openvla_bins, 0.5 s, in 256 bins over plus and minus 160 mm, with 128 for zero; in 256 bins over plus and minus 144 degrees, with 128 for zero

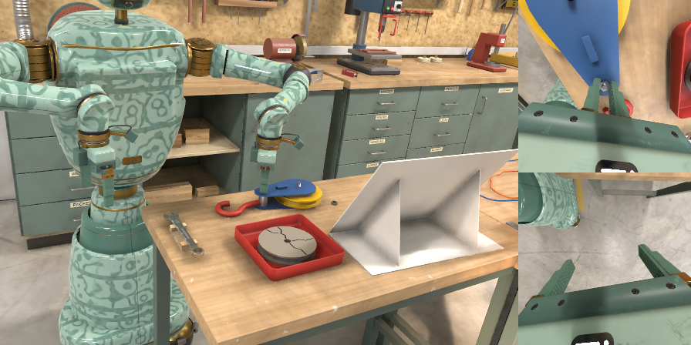R -380 45 1110, -8 92 39, 66 35 -67, 110. L 14 40 1326, -8 91 40, -7 40 -92, 16. Base. Camera 622, 8 -91 -40

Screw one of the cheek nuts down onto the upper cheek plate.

128 128 128 128 128 128 255 128 129 129 124 173 148 0 128 128 128
